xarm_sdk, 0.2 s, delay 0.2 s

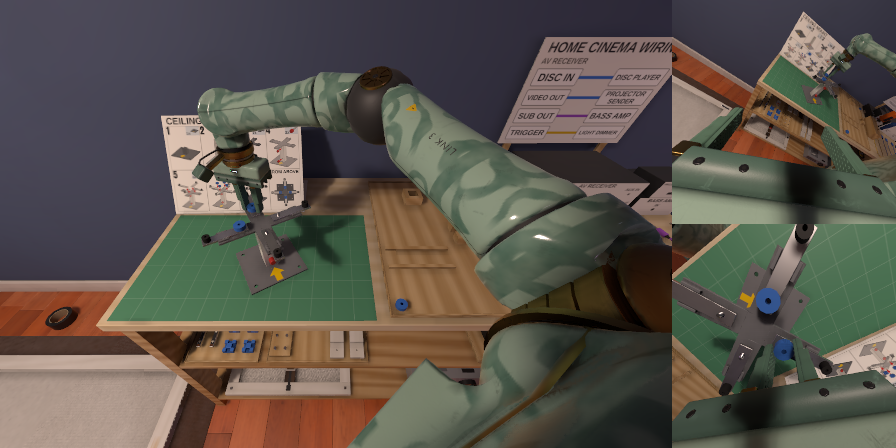R 627 -196 164, 0 0 -100, 83 56 0, 26. L 292 367 317, 67 -56 -49, -46 -83 32, 110. Base. Head -40 43. Camera 140 -53 532, 57 -47 -68, -64 -77 0
right.set_servo_cartesian([626.6, -196.2, 163.5, -180.0, 0.3, 124.1])
right.set_gripper_position(199)
left.set_servo_cartesian([291.8, 367.0, 316.9, 146.8, -54.5, -1.3])
left.set_gripper_position(850)
base.move(0.0, 0.0, 0.0)
head.move(-39.5, 42.6)

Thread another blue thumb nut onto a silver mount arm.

right.set_servo_cartesian([626.7, -196.1, 163.2, -180.4, 0.5, 81.0])
right.set_gripper_position(0)
left.set_servo_cartesian([291.8, 367.0, 317.0, 146.8, -54.6, -1.3])
